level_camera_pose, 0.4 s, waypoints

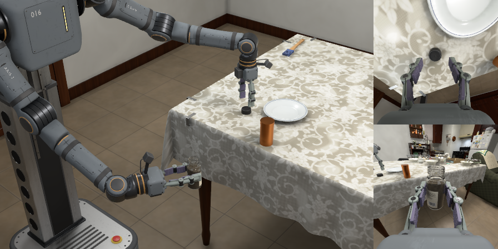R -21 973 1248, 96 0 29, 29 0 -96, 41. L 192 1025 1764, 0 100 -1, 36 -1 -93, 63. Camera 1088, -2 54 84, 100 4 0
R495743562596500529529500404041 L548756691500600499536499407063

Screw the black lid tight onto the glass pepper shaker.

R495743562596500529529500404032 L548766691501600500536500407063
